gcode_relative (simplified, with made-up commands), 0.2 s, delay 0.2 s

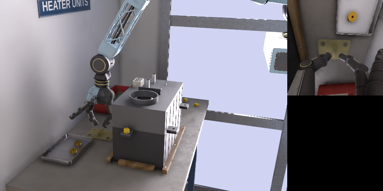R 820 118 64, 8 -1 -100, 100 1 8, 22, tips 0 -24 176, 30 124 157, 0 21 178, -30 125 157. Base. Camera 276 1221 651, 28 -89 -35, -95 -30 2

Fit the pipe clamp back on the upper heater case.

G91 G1 X0.2 Y0.1 Z-17.1 A0.0 B-0.5 C0.0 S22.5
